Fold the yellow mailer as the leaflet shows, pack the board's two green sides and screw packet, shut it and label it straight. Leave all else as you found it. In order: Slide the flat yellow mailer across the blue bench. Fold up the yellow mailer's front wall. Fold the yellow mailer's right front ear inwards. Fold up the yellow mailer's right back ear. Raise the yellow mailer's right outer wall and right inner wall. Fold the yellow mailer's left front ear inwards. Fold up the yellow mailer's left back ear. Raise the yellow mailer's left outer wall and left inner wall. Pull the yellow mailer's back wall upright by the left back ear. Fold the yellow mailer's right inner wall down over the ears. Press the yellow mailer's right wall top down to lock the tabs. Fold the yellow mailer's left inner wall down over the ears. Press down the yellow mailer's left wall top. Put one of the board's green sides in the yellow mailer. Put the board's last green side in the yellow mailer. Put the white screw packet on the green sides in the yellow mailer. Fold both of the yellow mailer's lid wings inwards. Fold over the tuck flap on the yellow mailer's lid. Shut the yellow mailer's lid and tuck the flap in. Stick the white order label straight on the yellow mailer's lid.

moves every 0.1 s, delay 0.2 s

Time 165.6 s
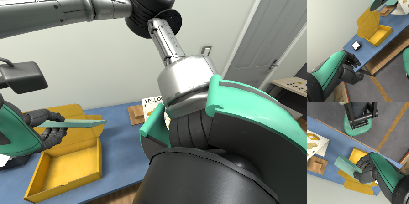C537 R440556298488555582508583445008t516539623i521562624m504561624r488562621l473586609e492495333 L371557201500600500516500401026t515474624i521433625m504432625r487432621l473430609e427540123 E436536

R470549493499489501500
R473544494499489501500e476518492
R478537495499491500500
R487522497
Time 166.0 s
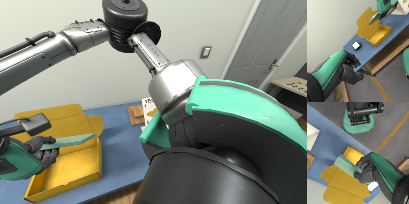C537 R427576295476556580517583447008t515539623i521562624m504561624r488561621l473586609e480504331 L371557201500600500516500401026t515474624i521433625m504432625r487432621l473430609e427540123 E436536

R495509499499498501500
hold
hold
E501501
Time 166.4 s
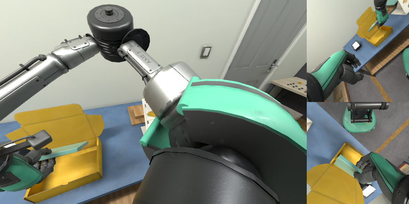C537 R421586294469556577521583448008t515539623i521562624m504561624r488561621l473586609e475508329 L371557201500600500516500401026t515474624i521433625m504432625r487432621l473430609e427540123 E436536

E516505
E544512
E579521
E612529
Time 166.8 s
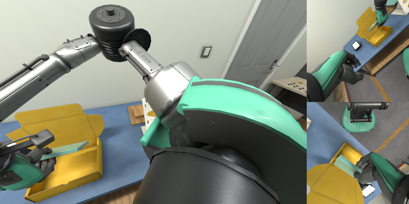C537 R421586294469556577521583448008t515539623i521562624m504561624r488561621l473586609e475508329 L371557201500600500516500401026t515474624i521433625m504432625r487432621l473430609e427540123 E436536

R500499499501500500500 E635535
E646538
E642537
E623533
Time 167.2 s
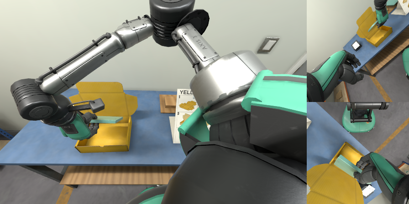C543 R445584316495556582503583444008t515539623i521562624m504561624r488561621l473586609e508506332 L368555244500600500484500401026t515474624i521433625m504432625r487432621l473430609e397538152 E454541

R501499500 E593525
E556515
hold
hold
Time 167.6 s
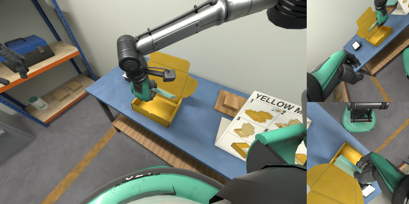C553 R504581333544556570470583453008t515539623i521562624m504561624r488561621l473586609e564503310 L400552318500600500430500429026t515474624i521433625m504432625r487432621l473430609e370535227 E490550

hold
hold
hold
hold
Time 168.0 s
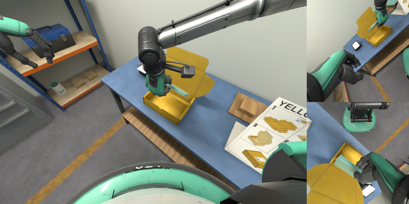C554 R514580332550556566466583456008t515539623i521562624m504561624r488561621l473586609e571502304 L408551328500600500423500436026t515474624i521433625m504432625r487432621l473430609e370535240 E495552

R505512510
R510525519500500500500
R513537522498500501500
R511541519497500502500e502520506
R509543513497500503500
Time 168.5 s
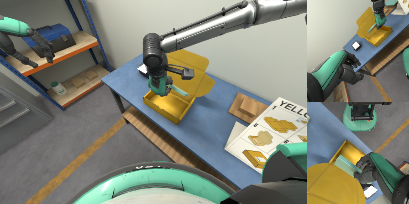C554 R517587338550556566466583455008t515539623i521562624m504561624r488561621l473586609e572505305 L408551328500600500423500436026t515474624i521433625m504432625r487432621l473430609e370535240 E495552

R506541508497500503500
R505533506497500503500
R505525506497499503500
R504520504496499503500t498513495m501493497r500499500
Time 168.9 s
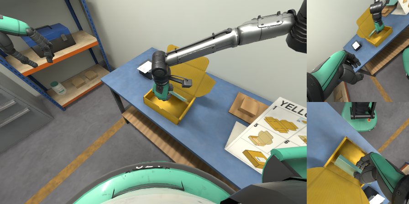C554 R520604343549561562463579451008t515539623i521562624m504561624r488561621l473586609e573514307 L408551328500600500423500436026t515474624i521433625m504432625r487432621l473430609e370535240 E495552

R502520502495500504500
R499521498492500507500
R496522496489500509500e505516500
R496523495486500511500e507518499
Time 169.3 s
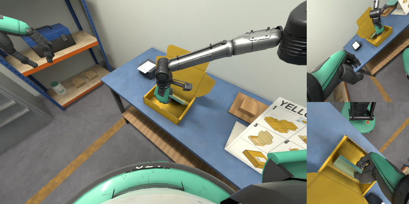C554 R521614344545568558459574446007t514539623i521562624m504561624r488561621l473586609e574521308 L408551328500600500423500436026t515474624i521433625m504432625r487432621l473430609e370535240 E495552

R497522495486500511500t500511496m500492497r500497499
R499514497491500508500
Rt501509497i500491497m500490495r501494498
R501502500
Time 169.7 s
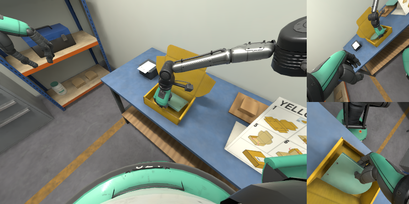C554 R519623342535582545450557434008t513540622i521564625m504563626r487564622l473586609e577528308 L408551328500600500423500436026t515474624i521433625m504432625r487432621l473430609e370535240 E495552

hold
R501503500498500501500t502507498i500493498m501492496r500495498
R501507500494500505500t500503500i500498500m500497499r500498499
R501510501490500508500t500499500i500501500m500501500r500501500
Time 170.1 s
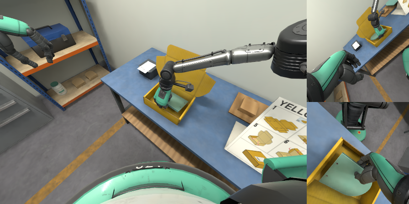C554 R519624342534583544449556434009t513540622i521564625m503563625r488564622l473586609e578529308 L408551328500600500423500436026t515474624i521433625m504432625r487432621l473430609e370535240 E495552

R502510501490500508500i500501500m500502500r500502500l500502500
R502508501493499505500t500500499i500499499m500502499r500502500
R502507501494499504500t500500499i499498499m500502499r500501499l500503500
R501507501494500504500t501495500i499500499m500506499r500504499l500503499
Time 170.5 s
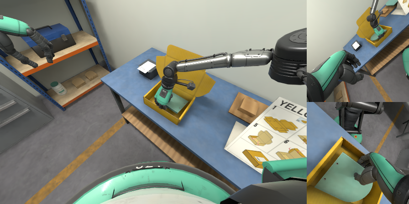C554 R519627342526590535445544429017t512535623i522571626m503565626r487568623l472587609e579533307 L408551328500600500423500436026t515474624i521433625m504432625r487432621l473430609e370535240 E495552

R502507501494500504500t502486501i499507499m500513499r501505499l500509497
R502506501495500504500t504477502i499513500m501515499r501512498l500512495
R501505501495500504500t504469501i499520499m501521499r501519498l500512495
R501503501495500503500t502473500i499524498m501526498r501519498l500508496
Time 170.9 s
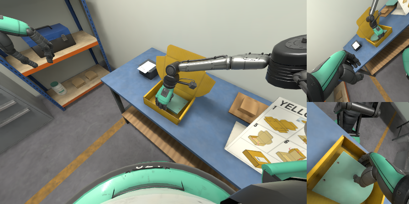C554 R519629342522593529443536426033t513526623i521577625m503571625r488574622l472594607e580536306 L408551328500600500423500436026t515474624i521433625m504432625r487432621l473430609e370535240 E495552

R500502501495499503500t500484500i500524497m501527497r500524497
R501502501495499504500t499495500m501524496r500519497
R501502501496500504500i501499501m501516497
R501502501496500504500i501489503m500508499r499506498
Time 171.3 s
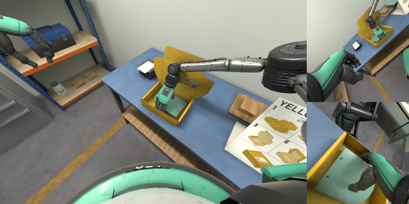C554 R520631342517596522442528424092t515496624i520607623m505601623r488601620l472604603e580540306 L408551328500600500423500436026t515474624i521433625m504432625r487432621l473430609e370535240 E495552

R501502501496500503500i500487503m500504499r499495502
R501502501495500503500i500487502m499500500r499490503
R501501501496500503500i499487502m499497501r500489504
R501500502497500503500i499488502m499495501r500493502
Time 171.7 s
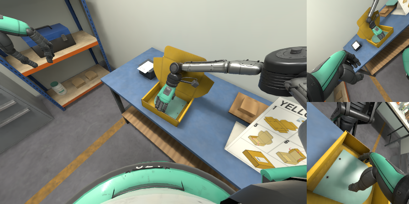C554 R520632342512598517441521422095t515497624i522605624m505610622r488609618l472604602e579543306 L408551328500600500423500436026t515474624i521433625m504432625r487432621l473430609e370535240 E495552

R501500502498500502500i499489502m500493502r500495501
R501500501498500502500m500493501r500496501l500499501
R501499501498500501500i499492501m500494501r500496501l500498501
R502499502498500501500m500496501r500498500l500497502
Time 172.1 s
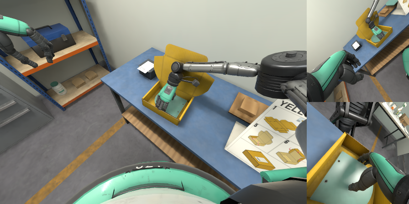C554 R520633343508599511440514421088t515498624i521597625m504603624r487599621l472604602e579545305 L408551328500600500423500436026t515474624i521433625m504432625r487432621l473430609e370535240 E495552

R501499502498500502500m500497501r500501500l500497502
R501499501498500502500i500497501l500497502
R501500500l500497502
Ri500500501m500501500l500497501
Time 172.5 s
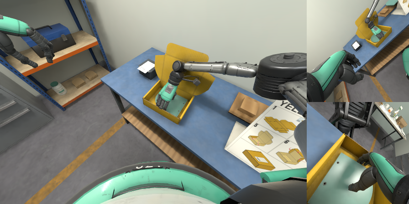C554 R520632343505600508439509421081t515497624i521592626m504595626r487596622l472601604e578546305 L408551328500600500423500436026t515474624i521433625m504432625r487432621l473430609e370535240 E495552

Ri500501500
Ri500502499m500502499
hold
Ri500502499
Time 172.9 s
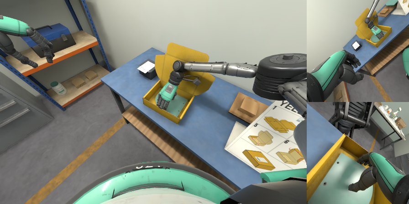C554 R521632343505600507439509421082t515497624i521593626m504595626r487597622l473594607e578546305 L408551328500600500423500436026t515474624i521433625m504432625r487432621l473430609e370535240 E495552

R500500500i500503500
Ri500502500
Rm500501500
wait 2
R499486499500497499500t500506500i500495500m500495500r500495500l499495502e500489502
R497471498501495499500i500490500r500490500e504480502
R495459496506496496500t500506500i500496500m500495500e510471501
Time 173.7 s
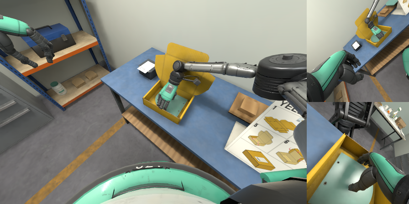C554 R521632344505600507439509421084t515497624i521596626m504597625r487597622l473594607e578546305 L408551328500600500423500436026t515474624i521433625m504432625r487432621l473430609e370535240 E495552

R494456491510497493500t500506500i500496500m500495500r500496500e515468498
R494453488513499491500i500497500m500495500r500498500e514464497
R497455485514501490500i500498500m500499500e514463494
R514462482511506491500t500511500i500494500m500498500
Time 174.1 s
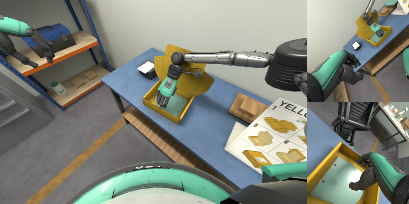C554 R519618342510598515445518419071t515504624i521590626m504591625r487588622l472589609e582536306 L408551328500600500423500436026t515474624i521433625m504432625r487432621l473430609e370535240 E495552

R532471480507510494500t500503500i501500500m500499500
R546481480502513496500t500499500m500498500l500501500
R551485481500514498500i500502500
R552487482499514499500e542495462
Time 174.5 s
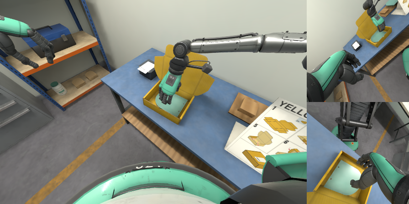C554 R525602336523593529442537427059t515513624i521585626m504588625r487587622l472589609e592524300 L408552328500600500423500436026t515474624i521433625m504432625r487432621l473430609e371535240 E495552

R552487482500514499500
R551487483500515498500l500499500
R552487485499516498500
R554488488499517498500
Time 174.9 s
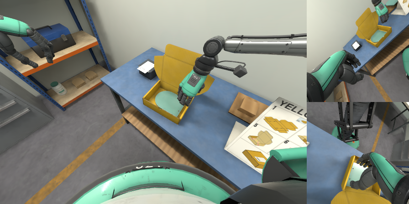C554 R546596328530592525430539440064t515508624i521587626m504587625r487587622l472589609e609522284 L408551328500600500423500436026t515474624i521433625m504432625r487432621l473430609e370535240 E495552

R555487492500518498500
R554487496500518498500
R552488500499519497500
R547490504499518497500
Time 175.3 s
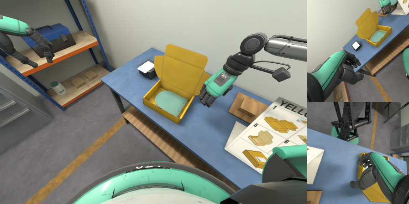C554 R568591322536592517418540458064t515508624i521587626m504587625r487587622l472588609e621526265 L408551328500600500423500436026t515474624i521433625m504432625r487432621l473430609e370535240 E495552

R542492508500517498500
R543496509500518498500
R546500508500519498500
R549505506500519498500
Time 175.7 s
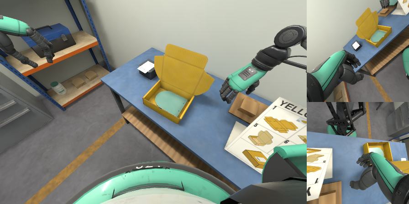C554 R587587323541591507411542480064t515508624i521587626m504587625r487587622l472588609e624529254 L408551328500600500423500436026t515474624i521433625m504432625r487432621l473430609e370535240 E495552

R550509505500519498500
R551514502500519497500
R551518501501519497500
R550521499501518498500
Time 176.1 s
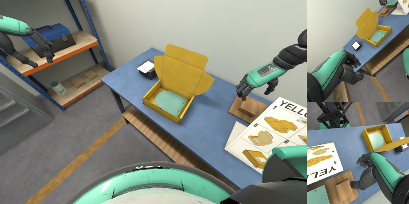C554 R607588325543590494410544505064t515508624i521587626m504587625r487587622l472588609e625531249 L408551328500600500423500436026t515474624i521433625m504432625r487432621l473430609e370535240 E495552

R549522498500517498500
R549524497500517498500
R548524498501517498500
R548524498501517498500
